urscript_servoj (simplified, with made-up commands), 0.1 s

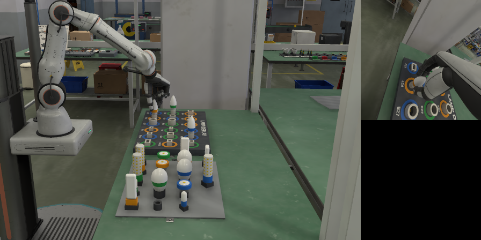R joints -18 5 122 37 45 -99, 489 261 95, 1 0 -100, 34 94 0, 39, tips 21 36 177, 34 97 178, 9 96 178, -14 58 94, -31 55 85. Torso joints 418. Base. Camera 678 -1632 662, -3 95 -32, 100 3 1
servoj([-0.3110, 0.0845, 2.1286, 0.6445, 0.7870, -1.7353])
rq_move(182)
set_thumb([0.021, 0.036, 0.177])
set_index([0.034, 0.097, 0.178])
set_middle([0.009, 0.096, 0.178])
set_ring([-0.014, 0.058, 0.094])
set_little([-0.031, 0.055, 0.085])
set_torso([0.418])
set_base([0.000, 0.000, 0.0000])

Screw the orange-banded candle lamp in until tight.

servoj([-0.2747, 0.2155, 1.9683, 0.4935, 1.1181, -2.1143])
set_little([-0.030, 0.055, 0.085])
set_base([0.000, 0.000, 0.0002])
